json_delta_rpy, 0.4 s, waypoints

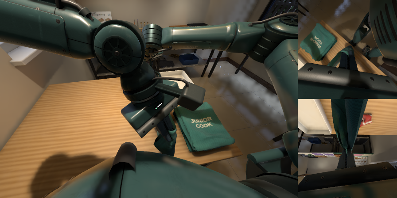R 599 -83 1057, 72 1 -69, -18 97 -18, 4. L 217 -80 1061, -24 -36 -90, -49 85 -21, 3. Base. Head -10 46. Camera 108 -14 1306, 68 -12 -72, -17 -99 0

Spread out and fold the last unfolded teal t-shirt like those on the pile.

{"right": {"position": {"x": 0.1, "y": 43.1, "z": -41.5}, "rotation": {"roll": 0.9, "pitch": 0.4, "yaw": 0.4}, "grip": 0.00}, "left": {"position": {"x": 0.4, "y": 43.1, "z": -40.6}, "rotation": {"roll": 2.1, "pitch": -0.3, "yaw": -0.4}, "grip": 0.06}, "base": {"forward": -0.1, "left": 0.0, "turn_left": 0.0}}
